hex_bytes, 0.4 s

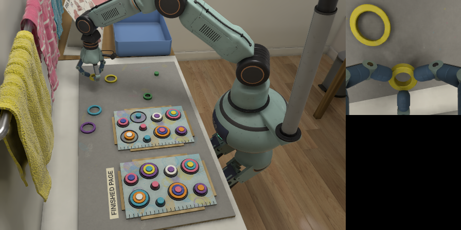R -272 786 1050, -1 100 0, -52 -1 -85, 32, tips 0 -25 132, 21 11 132, -20 12 132. Base. Camera 839, 6 68 73, 100 -9 0

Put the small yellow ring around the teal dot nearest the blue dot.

C568F579A8037FF782E1A800800800800800800800800800800800800
